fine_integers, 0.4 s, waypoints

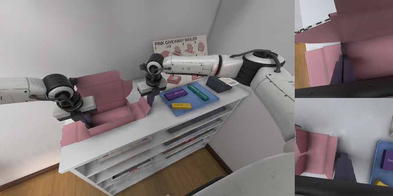R 541 -205 14, 18 0 -98, 6 -100 1, 0. L 534 107 17, 27 1 -96, 2 -100 0, 1. Base. Head -22 42. Camera 145 -32 448, 69 -28 -67, -37 -93 0
54068,-20516,1399,31276,894,2785,0,53357,10665,1668,-31088,-246,-4226,103,0,0,0,-3843,7341

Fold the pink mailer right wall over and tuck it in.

53977,-16773,1093,31337,917,2706,37,53274,10655,576,-31119,-138,-4076,0,14,9,2,-3843,7342
